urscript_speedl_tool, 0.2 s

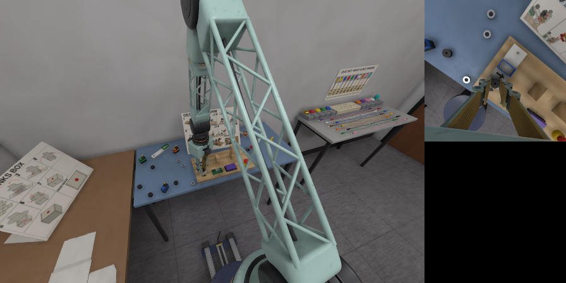R -62 772 614, 0 100 0, 68 0 74, 26. Base. Camera 826, 0 66 75, 100 0 0

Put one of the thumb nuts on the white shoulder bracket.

speedl(in_tool([0.003, -0.001, 0.000, 0.01, 0.00, 0.78]), a=5)
rq_move(195)
set_base([0.000, 0.000, 0.00])
